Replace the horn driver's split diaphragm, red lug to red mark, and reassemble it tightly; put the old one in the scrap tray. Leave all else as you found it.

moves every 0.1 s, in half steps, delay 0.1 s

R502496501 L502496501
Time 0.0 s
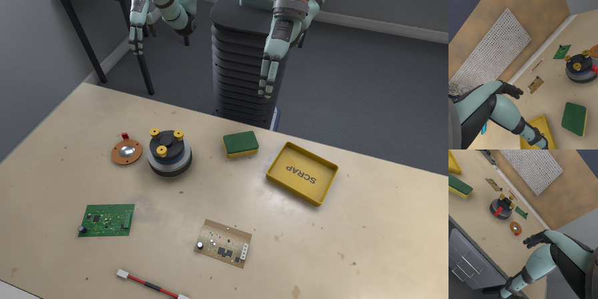C555 R442606417500600500472500404080t513490603i518589604m503590605e462622477 L522587355500600500528500596081t513510603i518411604m503410605e545598421

Le510502492
Le526506484
Le535508478
L503498502e528504483
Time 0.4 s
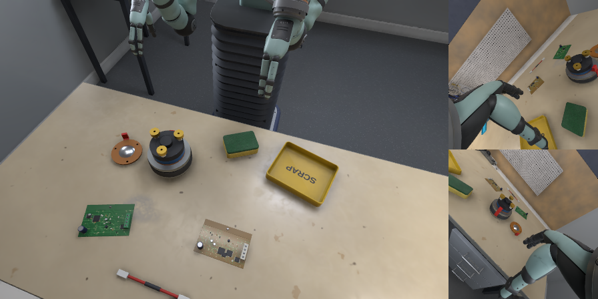C555 R442606417500600500472500404080t513490603i518589604m503590605e462622477 L522587355501600500528500596081t513510603i518411604m503410605e547599419

Le514502493
hold
hold
hold
hold
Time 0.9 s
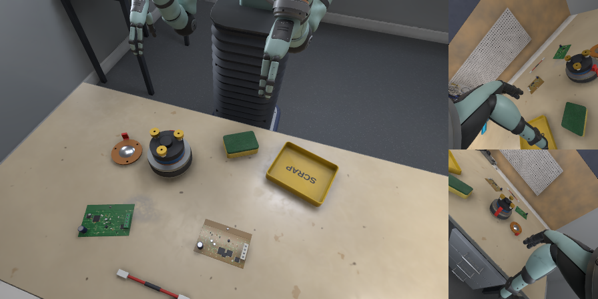C555 R442606417500600500472500404080t513490603i518589604m503590605e462622477 L522587355500600500528500596081t513510603i518411604m503410605e551599418

B504502499
B514508498
B527516496
B539522494
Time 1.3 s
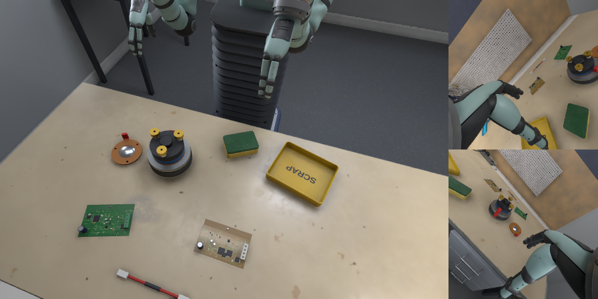C555 R442606414500600499471500404080t513490603i518589604m503590605e462622474 L522586352501600499529500596081t513510603i518411604m503410605e551599414

B546526493
B547527492
B544525493
B536520494
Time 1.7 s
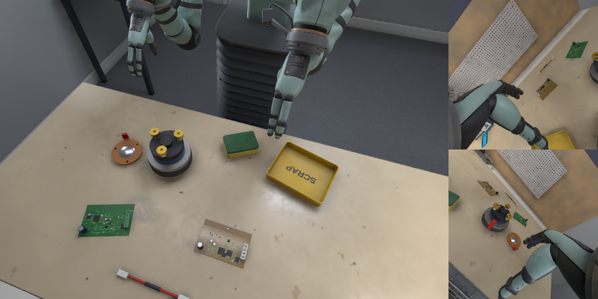C555 R446607391500600501469501405080t513490603i518589604m503590605e467622454 L525588327500600501531499595081t513510603i518411604m503410605e554599393

B524514496
R498494513 B510506498
hold
hold
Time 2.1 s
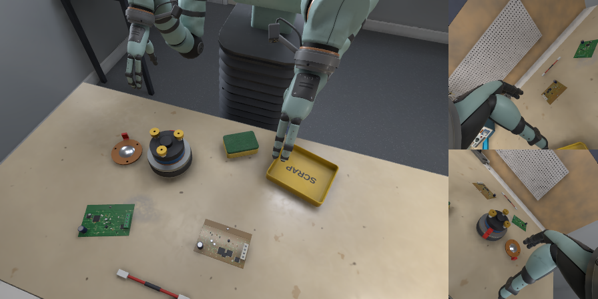C555 R447606383500600500468500405080t513490603i518589604m503590605e470622443 L526587318500600501532499595081t513510603i518411604m503410605e555599381

hold
hold
hold
hold
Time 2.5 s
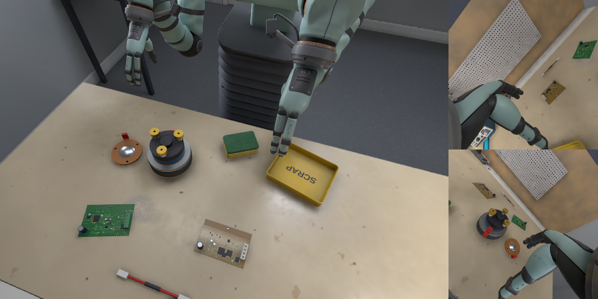C555 R447606384500600500468500405080t513490603i518589604m503590605e469622443 L525587319500600500532500595081t513510603i518411604m503410605e556599381

hold
hold
hold
R508500481500512500500t500502501i500498501m500498500e481498499
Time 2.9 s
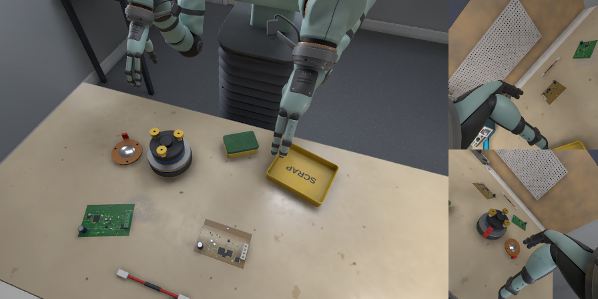C555 R447606384500600500468500405080t513490603i518589604m503590605e469622443 L525587319500600500532500595081t513510603i518411604m503410605e556599381

R514506459500526500500t500507501i500493501m500492500e463494497
R521510434500540500500t500511501i500489501m500488500e456486482
R526514416500552500500t500512500i500488500m500488500e463476458
R527518407499558502500t500512500i500489500m500488500e494474438
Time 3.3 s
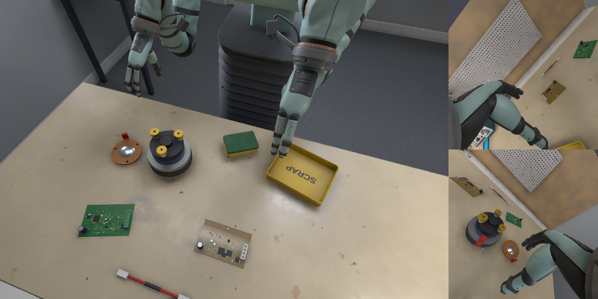C555 R450609373500600501447501415070t513498605i518580606m503581605e463621441 L525587319500600500532500595081t513510603i518411604m503410605e556599381

R528518405497560501500t500512500i500489500m500488500e524474425
R529516404497560501500t500512500i500489500m500488500e541466419
R529516404497560501500t501515499i500491500m500496500e546456415
R530516406497558501500t500501500i500499500m500499500e543448415
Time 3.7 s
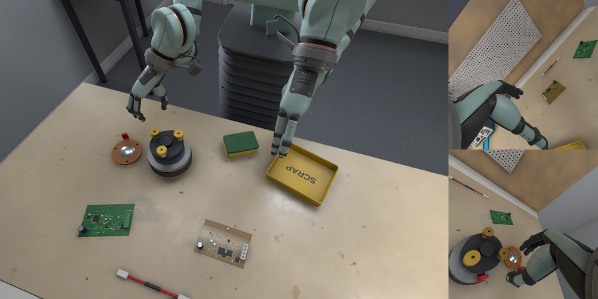C555 R456613351500600501415501447042t513512605i518567605m503567605e468614426 L525587319500600500532500595081t513510603i518411604m503410605e556599381

R528514415499554502500t499500500i500498500m500499500e529440418
R522510435499540502500t501519496i500485497m500490498e512446436
R515504460497526501500t500501500i500498500m500498500e502458458
R507500483498514499500t501510498i500494499m500496499e497478479
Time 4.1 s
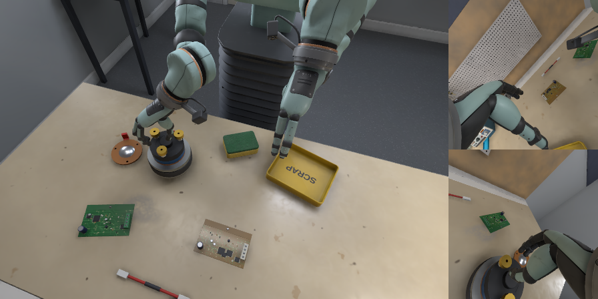C555 R461617335499600501402500480025t513522604i518558605m503562605e475603409 L525587319500600500532500595081t513510603i518411604m503410605e556599381

R501496498498504499500t499490501i500507501m500503501
R501496503
hold
hold
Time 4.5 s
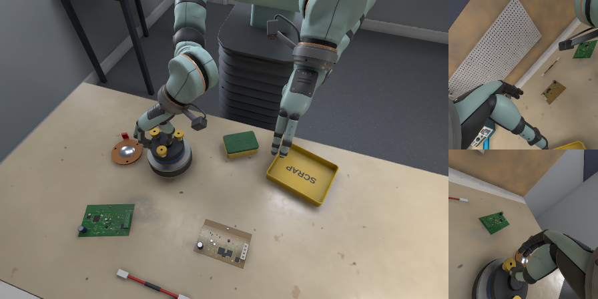C555 R461617333500600500401500484033t512517604i518562605m503564605e475600406 L525587319500600500532500595081t513510603i518411604m503410605e555599381

Ri500501500
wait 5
R501494503
hold
hold
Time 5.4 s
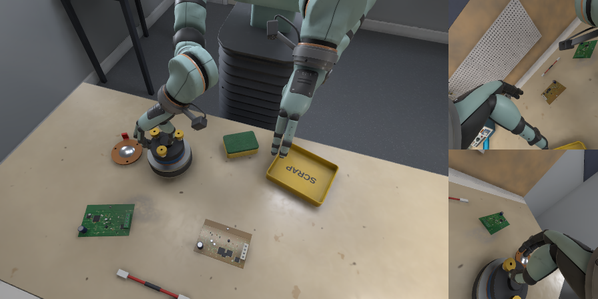C555 R461617333500600500401500484036t512515604i518563605m503564605e475600407 L525587319500600500532500595081t513510603i518411604m503410605e555599381

hold
R501512503
R499528502
R499530502
R501522503
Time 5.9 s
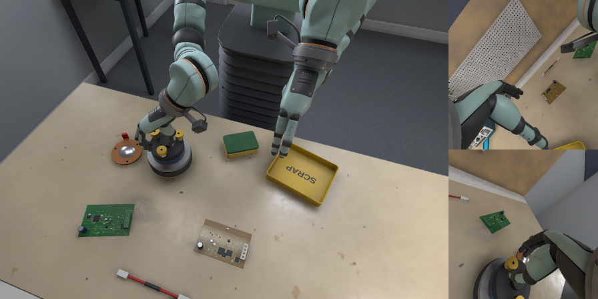C555 R461620333500600500401500484036t512515604i518563605m503564605e474601407 L525587319500600500532500595081t513510603i518411604m503410605e555599381

R501510503
hold
hold
Rt501503500i500497500m500497500
Rt501508500i500492500m500491500
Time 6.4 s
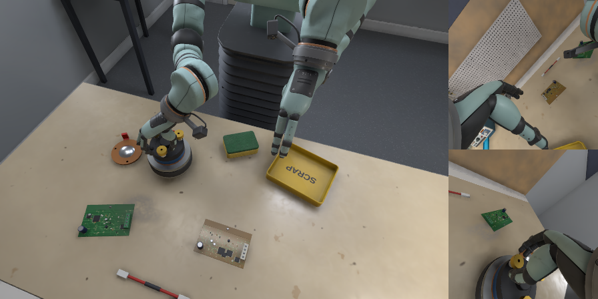C555 R461624333500600500401500484036t512515604i518563605m503564605e473602408 L525587319500600500532500595081t513510603i518411604m503410605e555599381

Rt500504500i500495500m500496500
Rt501508499i500495499m500497499
Rt500500501i500498500m500498500
Rt500503500i500496500m500495500
Rt500497500
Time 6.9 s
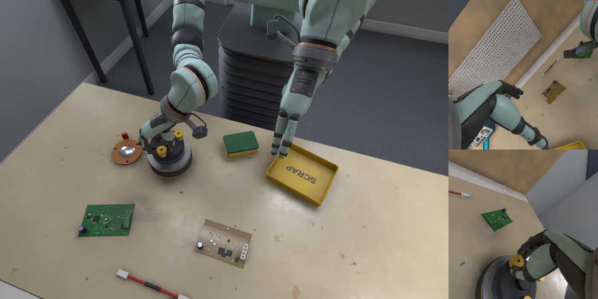C555 R461624333500600500401500484023t513521604i518556605m503558605e473602408 L525587319500600500532500595081t513510603i518411604m503410605e555599381

Rt500503500i500499500m500499500
Rt501514497i499493498m500498499
Rt501518495i499491497m500497498
Rt501513497i500493498m500498499
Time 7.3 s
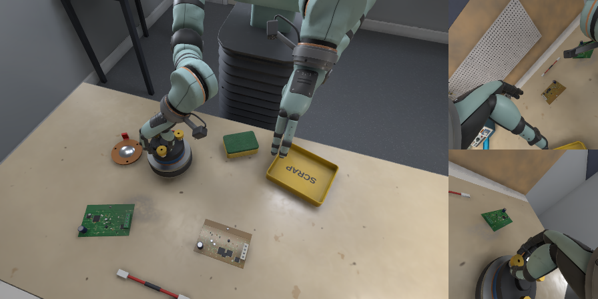C555 R461624333500600500401500484020t513522604i518555605m503554605e473602408 L525587319500600500532500595081t513510603i518411604m503410605e555599381

Rt501515496i500489497m500496499
Rt502517495i500487496m500495498
R499498502500492500500t502520493i499486495m500494498
R499498502500484500500t502521493
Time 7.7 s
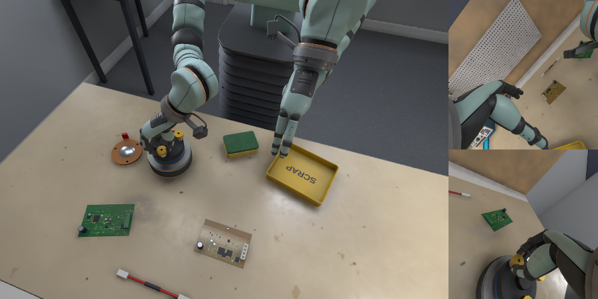C555 R461624333500600500401500483017t513524604i518554605m503553605e473602408 L525587319500600500532500595081t513510603i518411604m503410605e555599381

R501496503498474499500t502523492i499485495m501494498
R501496503498466499500t503526490i499483494m501493498e455504516
R501498503500456500500t503528488i499481493m501492497
R501498503500446500500t503529488
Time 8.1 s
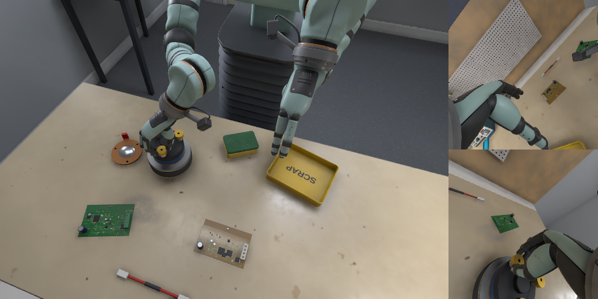C555 R461624333500600500407500462016t513524604i519553605m503553605e467603411 L525587319500600500532500595081t513510603i518411604m503410605e556599381

R501498503500436500500i498481492
R499498502500424500500t503528488m500491496e408486529
R499498502500410500500t502527489i497482493
R501498503501398498500t502525490i498483493m500492497
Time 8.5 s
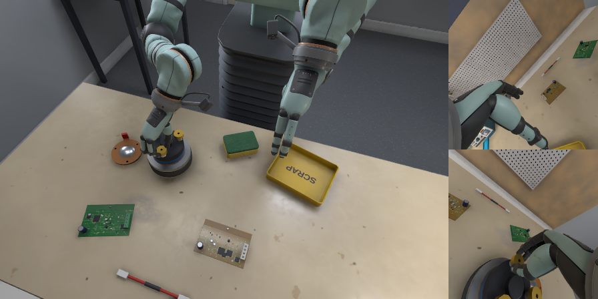C555 R461624333499600500439499421016t513524604i518553605m503553605e451603417 L525587319500600500532500595081t513510603i518411604m503410605e556599381

R501498503501394498500t502524490m501493497
R499498504501392498500t501523491i500484494m501494497
R499498504501392498500
R501498503498392499500t501524490i500481493m501492497
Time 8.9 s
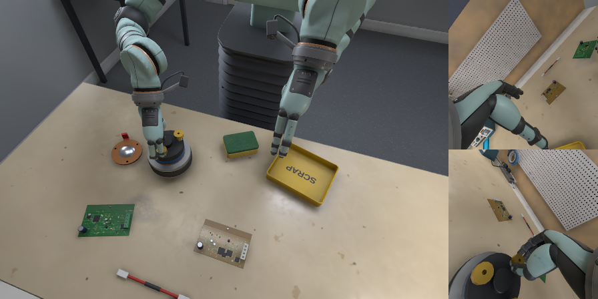C555 R461624334499600501514501401016t514525604i517555605m503553605e433595423 L525587319500600500532500595081t513510603i518411604m503410605e556599381

R499498502498394499500t501526489i499480492m501491497e498472474
R499498502501394498500
R499498502501392498500m501490496
R499498502500392500500t501527489i501479492
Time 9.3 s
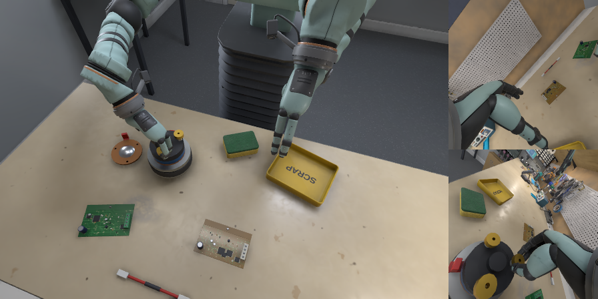C555 R461624334500600501581501441016t514525604i516555605m503553605e431588418 L525587319500600500532500595081t513510603i518411604m503410605e556599381

R499498502500392500500
R499498502500400500500
R501498503500438500500
R502496504t502524490i496482492m501490496
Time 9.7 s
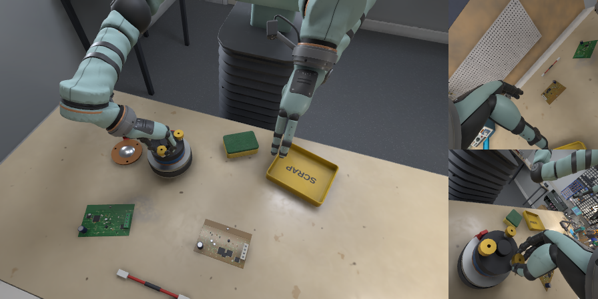C555 R461624333501600500599499511015t512526604i521553605m503554605e443577401 L525587319500600500532500595081t513510603i518411604m503410605e556599381

R502496504501496503500t502523491i496483493m501491496
Rt502522492i497484494m501491497
Rt502517495i499488496m501493498
R501498503500504500500t501506499i500496499m500498499
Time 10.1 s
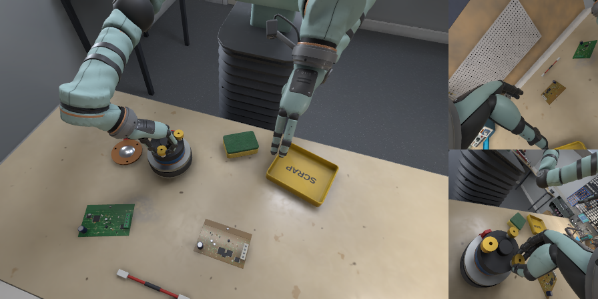C555 R461624334500600500599500516016t512525604i519554605m503554605e446574399 L525587319500600500532500595081t513510603i518411604m503410605e556599381

R501498503500510500500t500499500i500501500m499500500
R501498503500526500500i500501500m500501500
R501498503500546500500t500499500i500502500m500502500
R501498503500576500500t500498500i500502500m500503500
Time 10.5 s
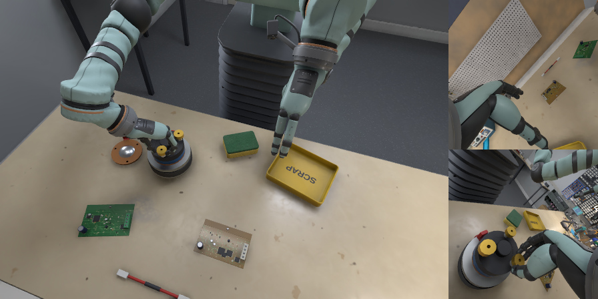C555 R461624334500600500600500502020t511523604i520556606m503555605e443576401 L525587319500600500532500595081t513510603i518411604m503410605e556599381

R502498504500600500500t501494500i499505500m500505500
R502496504498608499500i499505500m500505500e453550577
R503496502497610501500t501496500i498504500m501503500
R504496501497610501500t501499500i499501500
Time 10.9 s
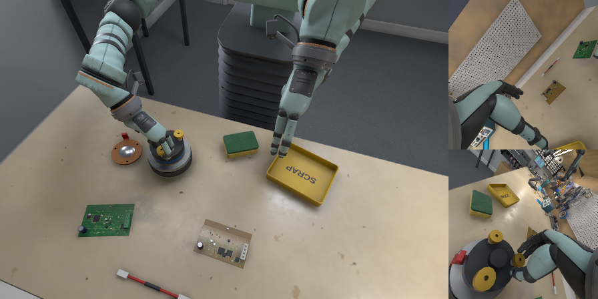C555 R461624334499600501575501434030t512518605i519561606m503561605e431586416 L525587319500600500532500595081t513510603i518411604m503410605e556599381

R504496501498608499500e500526529
R503496499498610499500
R503496499498610499500
R503498499500610500500
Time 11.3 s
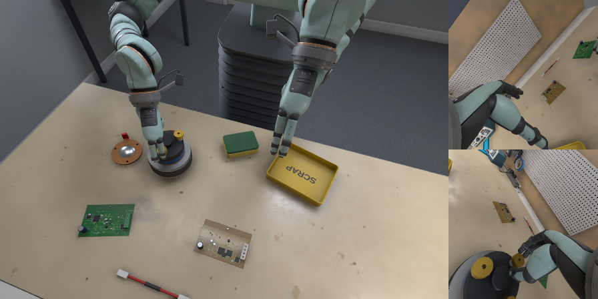C555 R461624334500600500502500400031t513518604i518561606m504561605e430592424 L525587319500600500532500595081t513510603i518411604m503410605e556599381

R502498501500612500500
R502496501501612503500
R500498500501610503500
R500498500501610503500
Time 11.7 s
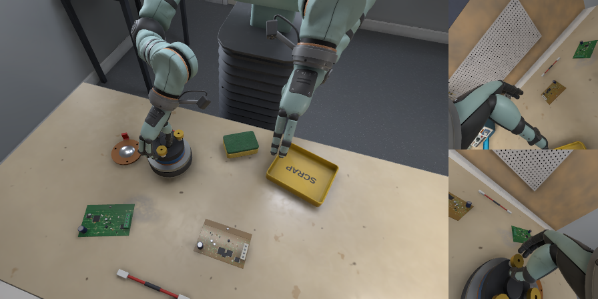C555 R461623333501600499427501432031t513518604i518561606m504561605e445600417 L525587319500600500532500595081t513510603i518411604m503410605e556599381

R503496502503602502500
R507498504503564502500
R507500504
hold
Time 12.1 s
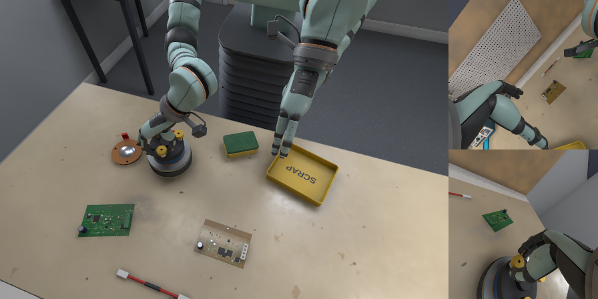C555 R461623333501600499401501484031t513518605i518561606m504561605e469601408 L526587319500600500532500595081t513510603i518411604m503410605e556599381

R499498504502500501500
hold
hold
hold
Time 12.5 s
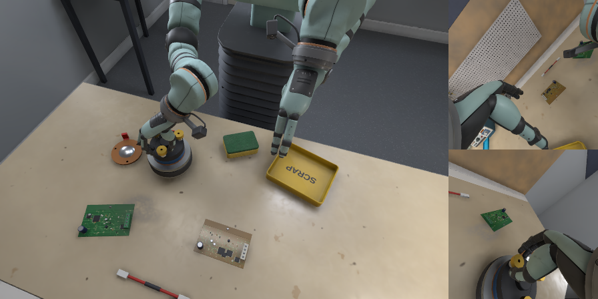C555 R461624333500600500401500485031t513518605i518561606m504561605e470601408 L525587319500600500532500595081t513510603i518411604m503410605e556599381

hold
R487496508
R474496514
R474496514
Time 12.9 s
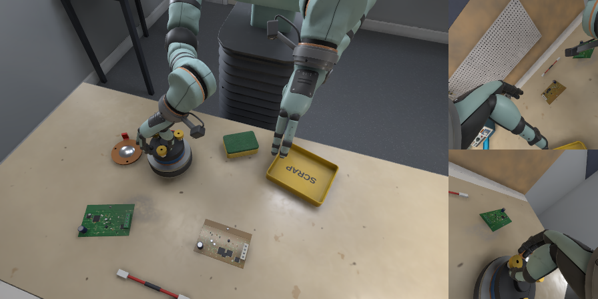C555 R459624334500600500401500484032t513516605i518561606m504561605e469601408 L525587319500600500532500595081t513510603i518411604m503410605e556599381

R476498510t499504500
R476498503t499508499
R476498496t501510499
R480498491t503512499
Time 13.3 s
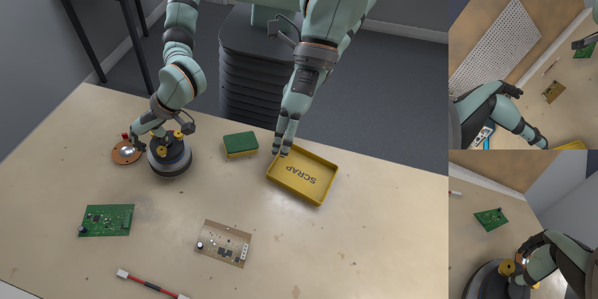C555 R455624335500600500401500484037t509511605i518561606m504561605e466602410 L526587319500600500532500595081t513510603i518411604m503410605e556599381

R486496485t506512499
R494496484t507508499
R504496483
R512496486t503500500
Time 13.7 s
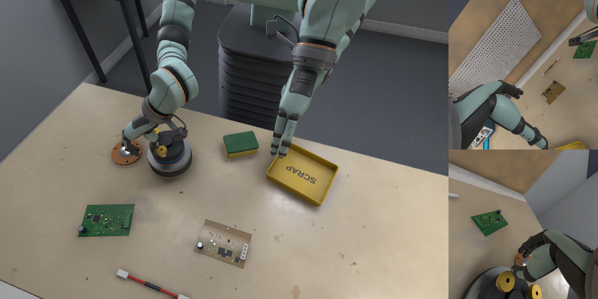C555 R452624332500600500401500484025t513523603i518561606m504561605e464599408 L525587319500600500532500595081t513510603i518411604m503410605e556599381

R516496491t499496501
R519496496t499494502e503490492
R522498503t498492502
R522498507t498489502
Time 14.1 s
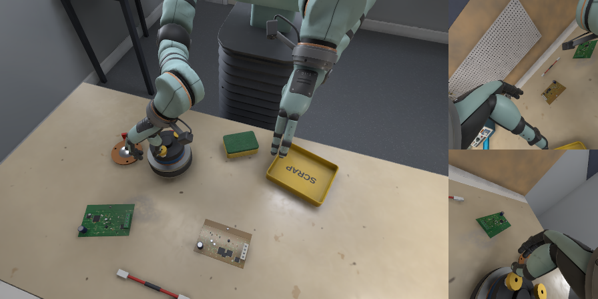C555 R455623330500600500401500485021t515527603i518561606m504561605e465597406 L525587319500600500532500595081t513510603i518411604m503410605e556599381

R524498514t496485502
R528498519t493483502
R528498524t490482502
R516498518t489488500
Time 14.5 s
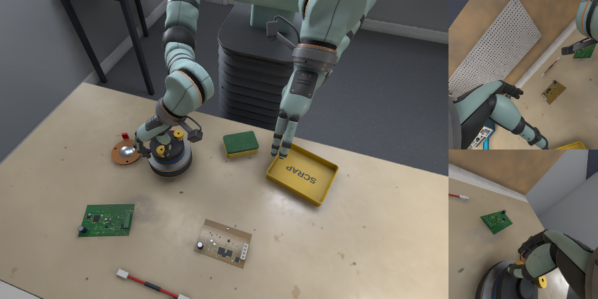C555 R460624332500600500401500485032t516516605i518561606m504561605e468599407 L525587319500600500532500595081t513510603i518411604m503410605e556599381

Rt498500500
Rt501506500
Rt503508500
hold
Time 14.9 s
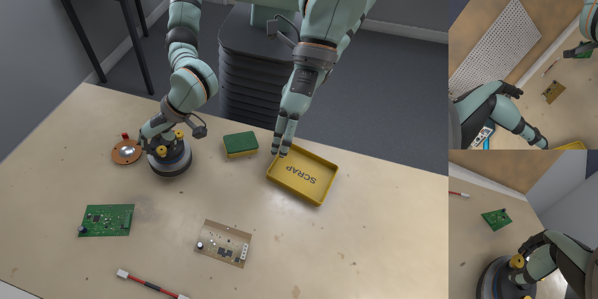C555 R461624333500600500401500484034t511514605i518561606m504561605e470601408 L525587319500600500532500595081t513510603i518411604m503410605e556599381

R502496504
hold
hold
R487496508
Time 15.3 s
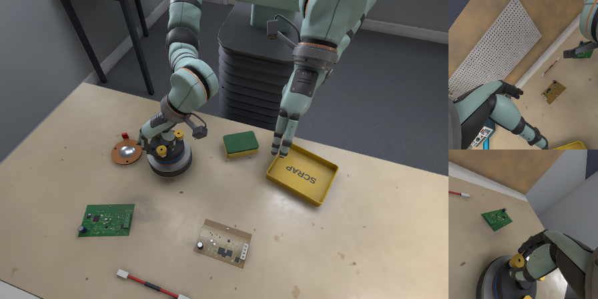C555 R461624333500600500401500484030t512518605i518561606m504561605e470601408 L525587319500600500532500595081t513510603i518411604m503410605e556599381

R474496514
R474496514
R476496510t500504499
R478496504t501507499
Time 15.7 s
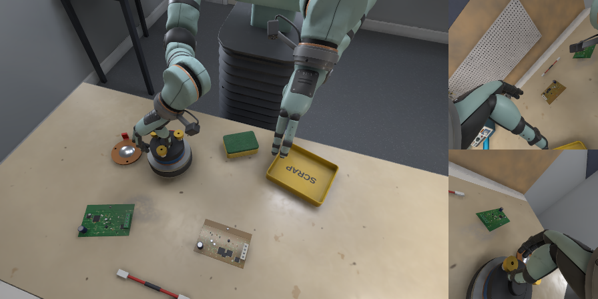C555 R457623335500600500401500484036t512512605i518561606m504561605e468602410 L526587319500600500532500595081t513510603i518411604m503410605e556599381

R478498497t502509499
R481498489t503510499
R486496485t505510499
R495496482t507507499
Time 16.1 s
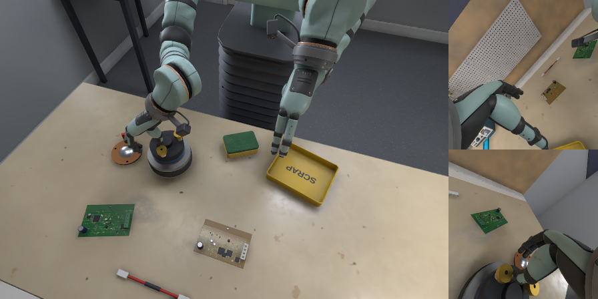C555 R453623334500600500401500484030t508518604i518561606m504561605e465601409 L525587319500600500532500595081t513510603i518411604m503410605e556599381

R502498482t507503499
R510496485t505500500e496484485
R516496491t503498501e499486487
R519496496t502496501
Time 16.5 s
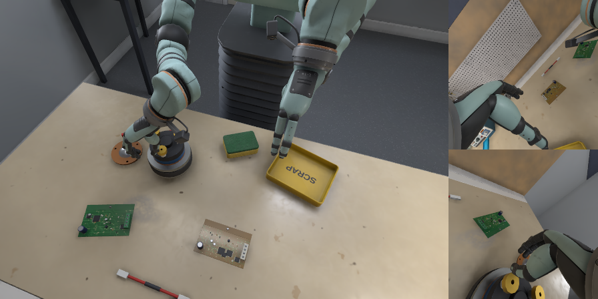C555 R453624330500600500401500484024t515525603i518561606m504561605e464598406 L525587319500600500532500595081t513510603i518411604m503410605e556599381

R522496503t500494501
R523498509t499492501
R520498513t496489502
R515498520t493487502
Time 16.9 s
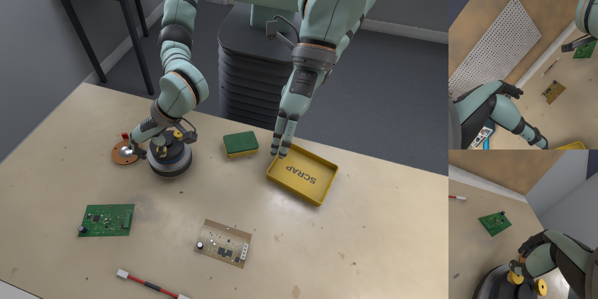C555 R457623330500600500401500485022t520526603i518561606m504561605e466598406 L525587319500600500532500595081t513510603i518411604m503410605e556599381

R509498523t491488502
R499498523t488491501
R491496520t489497500
R485498514t493501500
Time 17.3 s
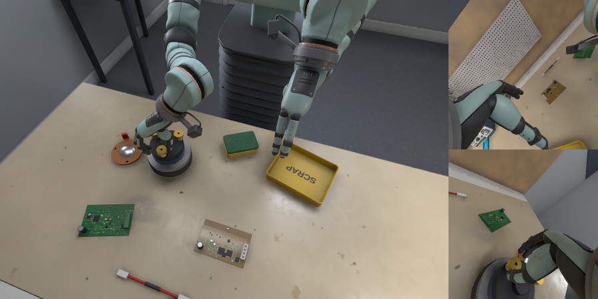C555 R458623334500600500401500485037t512512605i518561606m504561605e468601408 L526587319500600500532500595081t513510603i518411604m503410605e556599381

R482498509t500505500
R482496502t504506500
R482496498
R484496492t506506499
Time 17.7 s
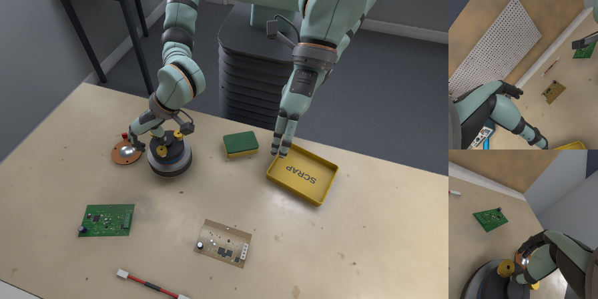C555 R454623335500600500401500484035t508513605i518561606m504561605e466602410 L525587319500600500532500595081t513510603i518411604m503410605e556599381

R487496487
R494498484t508506499
R502498482t508504500
R511498483t508501500
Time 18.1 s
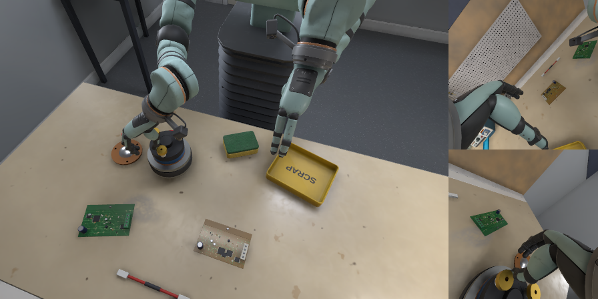C555 R452623333500600500401500484027t510521603i518561606m504561605e463600408 L525587319500600500532500595081t513510603i518411604m503410605e556599381

R519498486t506498501
R522496496t504496501
R525496502t502493502e506496495
R523496509t499491502
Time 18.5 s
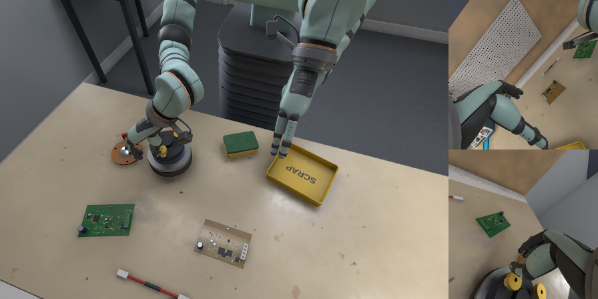C555 R455623330500600500401500485022t518526603i518561606m504561605e465598406 L525587319500600500532500595081t513510603i518411604m503410605e556599381

R520498513t496489502
R516498518t493489502
R510498521t491489501
R499498523t490493500
